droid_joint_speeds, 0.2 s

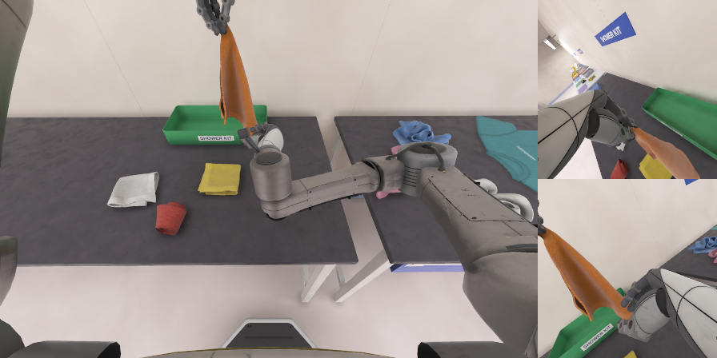R joints 66 31 -83 124 -5 -99 168, 614 55 247, 64 63 -43, 72 -69 5, 22, tips 15 32 134, 24 70 135, 7 70 135, -12 71 131. L joints 123 31 -102 64 99 -106 117, 739 114 478, 1 0 -100, -34 -94 -1, 0, tips 19 -51 134, 28 -59 137, 7 -46 131, -11 -51 131. Torso joints 709. Base. Head 0 49. Camera 135 0 605, 66 0 -75, 0 -100 0

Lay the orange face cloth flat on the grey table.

[-0.31, -0.58, 0.16, -0.55, -0.65, -0.39, 0.10, 0.79, 0.000, 0.000, 0.000, 0.000, 0.000, 0.000, 0.000, 0.000, 0.000, 0.000, 0.000, 0.000, 0.00, 0.00, 0.00, 0.01, 0.00, 0.00, 0.00, 1.00, 0.000, 0.000, 0.000, 0.000, 0.000, 0.000, 0.000, 0.000, 0.000, 0.000, 0.000, 0.000, 0.002, 0.000, 0.000, 0.00, 0.00, 0.00]
